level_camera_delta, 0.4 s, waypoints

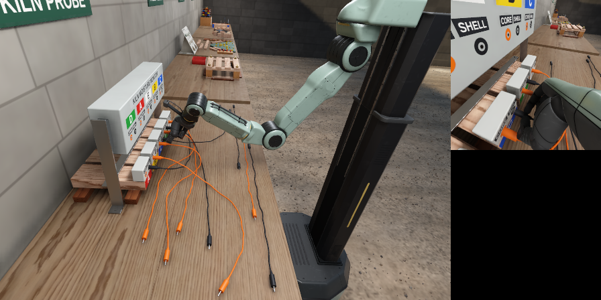R -213 553 927, -47 86 -18, -3 18 98, 0, tips 23 41 129, 24 68 131, 8 52 83, -13 49 74. Base. Camera 622, 3 53 85, 100 -6 0

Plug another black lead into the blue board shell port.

R511503499500500500500t502523488i505478486m500500498r500500499 B500500500
